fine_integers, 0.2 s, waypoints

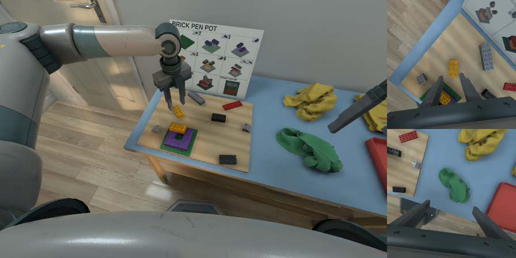R 370 -419 237, 0 0 -100, 0 -100 0, 128. L 557 107 88, -1 0 -100, 64 -76 -1, 48. Camera 125 3 563, 55 4 -84, 7 -100 0
36964,-41930,23658,31409,-14,-31,12800,55678,10706,8788,-29464,-10755,126,4838

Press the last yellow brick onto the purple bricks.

36920,-41952,23643,31405,-16,-20,12800,57415,11008,5134,-30229,-8698,39,4838
